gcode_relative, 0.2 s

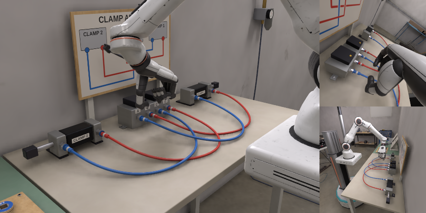R 587 90 107, 12 -6 -99, -5 -100 5, 23, tips 24 36 155, 24 98 156, 9 61 105, -14 57 93, -30 55 85. Base. Camera -125 802 473, 65 -68 -34, -72 -69 -1

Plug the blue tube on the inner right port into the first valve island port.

G91 G1 X-22.7 Y-2.5 Z28.0 A1.5 B-6.9 C0.9 S22.4
